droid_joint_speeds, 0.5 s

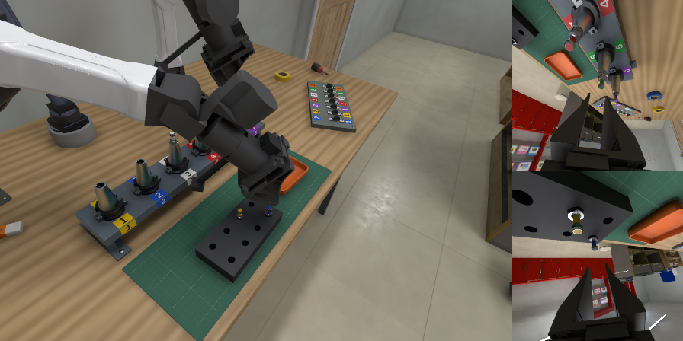R joints 35 46 59 26 90 0, 566 55 85, 62 43 -66, -57 82 0, 26. L joints 28 5 85 82 117 74, 353 190 184, 33 34 -88, -74 67 -2, 26. Camera 686 -269 472, -32 65 -69, 85 52 9

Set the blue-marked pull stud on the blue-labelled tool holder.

[0.00, 0.01, 0.01, -0.02, 0.00, 0.00, 0.65, 0.00, 0.00, 0.03, 0.00, 0.00, 0.00, 0.66]
